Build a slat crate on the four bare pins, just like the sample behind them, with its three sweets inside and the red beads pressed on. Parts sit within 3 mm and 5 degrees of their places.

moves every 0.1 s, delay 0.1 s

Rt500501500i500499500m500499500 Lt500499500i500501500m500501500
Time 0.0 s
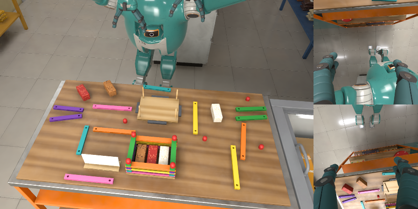C548 R464657514500600500598500479126t500425646i512574647m488574647e395613538 L530645518500600501402500520126t500575645i512426647m488426647e599616527

R500506500t500509500i500491500m500491500 L500506500t500491500i500509500m500509500
R500514500t500512500i500488500m500488500 L500515500t500488500i500512500m500512500e503508496
R500520500t500511500i500489500m500489500 L500529499t500489500i500511500m500511500e506516493
R500522500t500508499i500490499m500490499 L500544499t500491500i500511500m500511500e508520494
R500516500t500507500i500489500m500489500 L500544500t500493500i500511500m500511500
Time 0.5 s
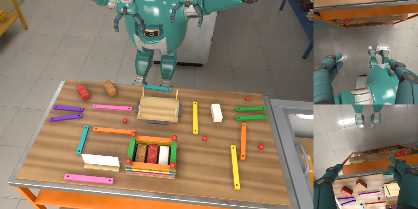C548 R464664514500600500598500479104t500438646i512560647m488560647e394616537 L530657518500600501402500521105t500562646i512440647m488440647e601622525

R500506500t500506500i500489500m500489500 L500532500t500494500i500511500m500511500
Rt500506500i500488500m500488500 L500518501t500494500i500511500m500511500
Rt500507500i500489500m500489500 L500507500t500494500i500511500m500511500
R500500500t500508500i500489500m500489500 Lt500493500i500511500m500511500
Rt500508500i500488500m500488500 Lt500492500i500511500m500511500
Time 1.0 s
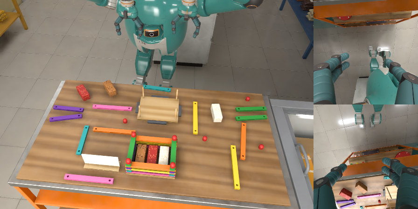C548 R464666514500600500598500479078t500448646i512543647m488543647e393617537 L530666518500600501402500521079t500552646i512456647m488456647e603625525

Rt500508500i500488500m500488500 Lt500491500i500512500m500512500
Rt500509500i500488500m500488500 Lt500491500i500512500m500512500 B502500497
Rt500509500i500488500m500488500 Lt500491500i500512500m500512500 B509500487
Rt500510500i500495500m500495500 Lt500491500i500507500m500507500 B518500475
Rt500512500i500494500m500494500 Lt500489500i500506500m500506500 B527499462
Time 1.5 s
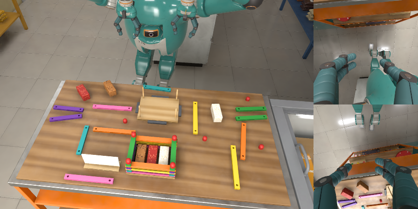C548 R460666512500600499597500475049t500461646i512527647m488527647e390617537 L527666514500600501403500524050t500539646i512472647m488472647e600625518

Rt500512500 Lt500488500i500504500m500504500 B534499451
Rt500502500i500498500m500498500 Lt500494500i500502500m500502500 B541498442
Rt500510497i500490497m500490497 Lt500490497i500510497m500510497 B546498434
Rt500505500i500499500m500499500 Lt500495500i500501500m500501500 B550497429
Rt500511497i500493498m500493498 Lt500490497i500507498m500507498 B552497425
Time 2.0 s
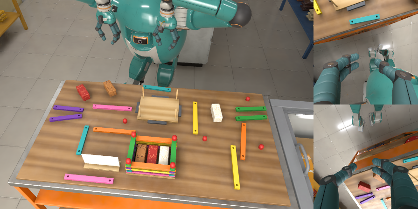C548 R434666500500600499589500454028t500474645i512520646m488520646e371617540 L499666486500600501411500545028t500526645i512480646m488480646e571625474

Rt500517495i500490497m500490497 Lt500484495i500510497m500510497 B553496424
Rt500499501i500503501m500503501 Lt500501501i500497501m500497501 B552496425
Lt500505502 B550497427
B546498433
Rt500496501 B541498441
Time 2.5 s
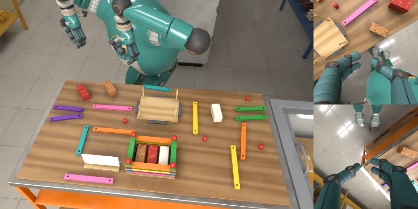C548 R398666493500600500573499432028t500476645i512522647m488522647e349617550 L457666463501600501427500568028t500523645i512478647m488478647e523625432

B535498450
B527499460
B519500472
B511500484
hold
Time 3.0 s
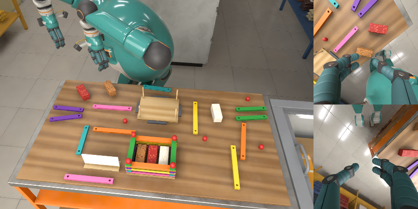C548 R380666494500600500563499423030t500475646i512523647m488523647e340617557 L435666456501600501437500577030t500524645i512477647m488477647e496625416

hold
hold
hold
hold
hold
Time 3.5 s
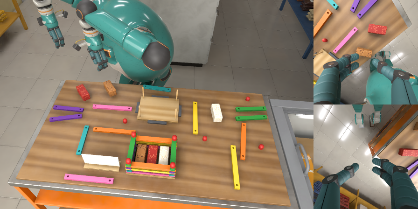C548 R381666494500600500563500423031t500475646i512523647m488523647e340617557 L435666456500600501437500577030t500524645i512477647m488477647e497625416

hold
L500499494
L499498484
L497501468500503500500
L496504453500506500500
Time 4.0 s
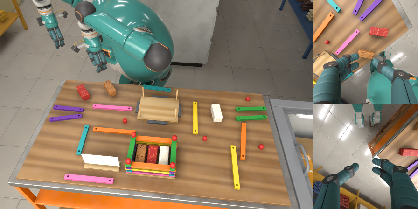C548 R381666495500600500563500423031t500475646i512523647m488523647e340617557 L434666449500600501438499578030t500524645i512477647m488477647e499628416

L495507444499509500500
L495508440499512500500
L495508439499515500500
L494508439499516500500
L494509439498516500500
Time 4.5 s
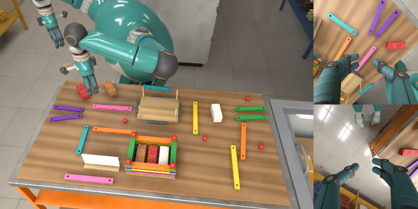C548 R381666494500600499563500423031t500475646i512523647m488523647e340617557 L432670417500600501457499590030t500524645i512477647m488477647e504634415

L494509439498516500500
L494509439498516500500e488501496
L494510440499516500500e485500496
L494511442499516501500
L494513443498515501500
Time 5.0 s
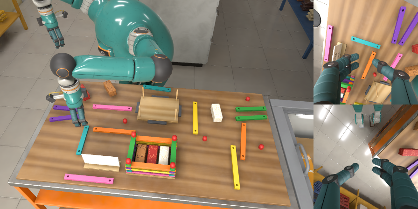C548 R381666494500600500563500423031t500475646i512523647m488523647e340617557 L430676384500600500485500599030t500524645i512477647m488477647e497636412

L494516445498514500500
L494518447498514500500
L493522451499512501500
L494526455499508501500
L494532463499505500500
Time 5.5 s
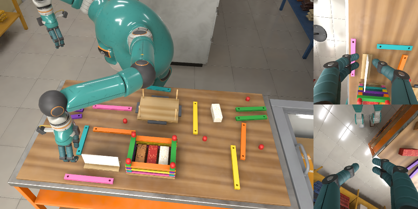C548 R381666494500600500563500423031t500475646i512523647m488523647e340617557 L428687357500600499507501600030t500524645i512477647m488477647e482641409

L495535472
L496530484
L498521494
L499511499
hold
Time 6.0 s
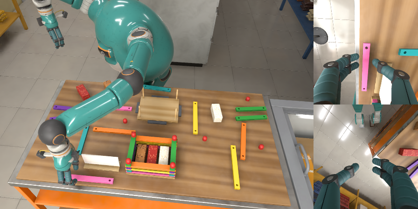C548 R381666494500600500563500423031t500475646i512523647m488523647e340617557 L427701349500600498509502600030t500524645i512477647m488477647e475647407

hold
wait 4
L500505500t500496501i500506500m500506500
L500511500
L500513500t500495500i500506500m500506500
L500510500t500494500i500506500m500506500
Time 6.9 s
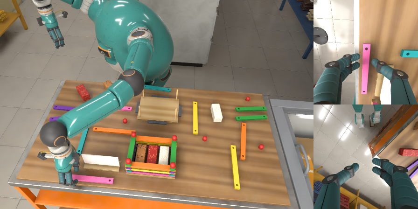C548 R381666494500600500563500423031t500475646i512523647m488523647e340617557 L427703349500600498509502600023t500521646i512481647m488481647e476648407

L500505500t500494500i500506500m500506500
Lt500494500i500506500m500506500
L500501500t500498499i500502499m500502499
Lt500495497i500503498m500503498
Lt500492496i500506497m500506497
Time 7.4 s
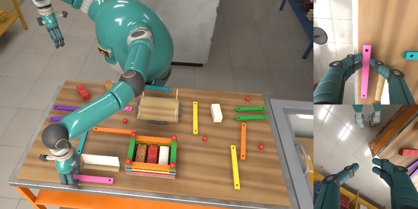C548 R381666495500600500563500423031t500475646i512523647m488523647e340617557 L427705349500600498509502600015t500517646i512485647m488485647e476649407

Lt500491497
hold
hold
L500496500m500506498
L500490500
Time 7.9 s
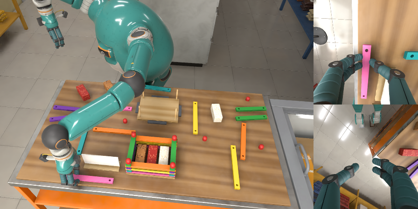C548 R381666494500600500563500423031t500475646i512523647m488523647e340617557 L427705349500600498509502600014t500516646i512486647m488486647e476649407

L500479500
L502469502
L506459506
L511453511e513478506
L519455521
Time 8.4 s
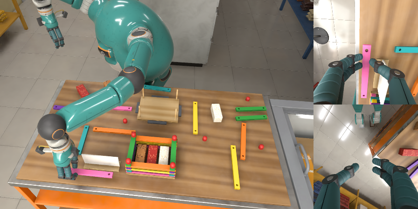C548 R381666494500600500563500422031t500475646i512523647m488523647e340617557 L428690351500600498509502600014t500516646i512486647m488486647e478641408

L528463530500500500500
L537478537
L540492542
L542501544
L542504544
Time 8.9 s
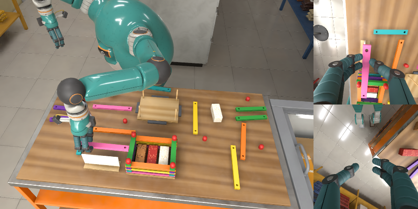C548 R381666494500600500563500423031t500475646i512523647m488523647e340617557 L445676369500600497509503600014t500516646i512486647m488486647e507638415

L541505545
L541505545
L542506544e547512530
L541506544e544515532
L540506543
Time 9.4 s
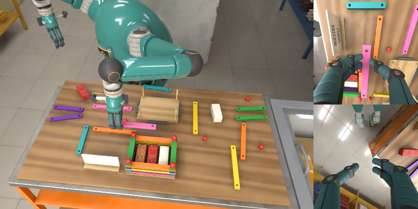C548 R381666494500600500563500423031t500475646i512523647m488523647e340617557 L467678393499600497509503600014t500516646i512486647m488486647e534643430

L537505540e536507538
L531504533
L524504526
L516504517
L510503510500500499500
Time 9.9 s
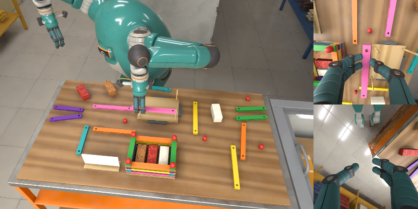C548 R381666495500600500563500422031t500475646i512523647m488523647e340617557 L484681411499600498509502600014t500516646i512486647m488486647e548647447

L504502505
hold
hold
hold
hold
hold
